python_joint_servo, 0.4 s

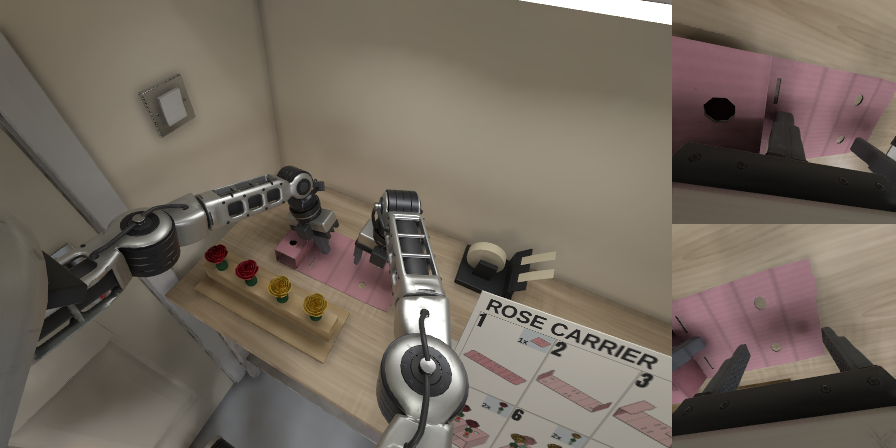R joints 86 -1 -95 27 -85 83 29, 607 -70 54, 0 5 -100, -3 -100 -5, 94. L joints 82 5 -98 27 112 -70 15, 622 77 17, 4 -32 -95, -3 -95 32, 0. Torso joints 402. Camera 227 -150 655, 57 29 -77, 47 -88 2
right.servo_j([1.494, -0.019, -1.655, 0.466, -1.485, 1.446, 0.514])
right.gripper.move(0.094)
left.servo_j([1.423, 0.092, -1.708, 0.465, 1.947, -1.227, 0.268])
left.gripper.move(0.000)
torso.move(0.402)

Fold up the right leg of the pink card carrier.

right.servo_j([1.481, -0.012, -1.658, 0.466, -1.493, 1.422, 0.494])
left.servo_j([1.426, 0.088, -1.710, 0.463, 1.942, -1.240, 0.285])
